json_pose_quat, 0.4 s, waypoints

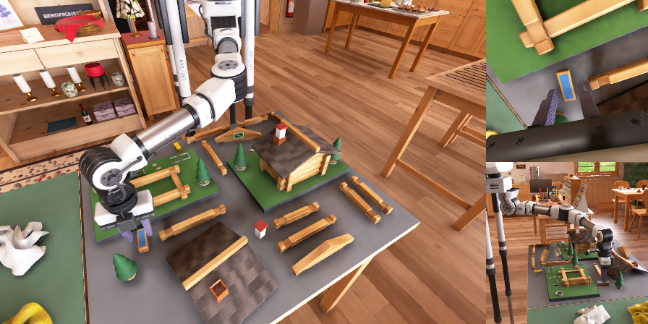R 773 -398 845, 0 0 -100, 0 100 0, 35. Base. Camera 1160 -268 1372, -69 26 -67, 35 94 0
{"arm": {"position": [0.773, -0.398, 0.845], "rotation": [0.001, -0.002, 1.000, 0.000], "gripper": 0.035}, "base": [0.000, 0.000, 0.000]}

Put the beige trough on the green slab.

{"arm": {"position": [0.772, -0.398, 0.822]}}
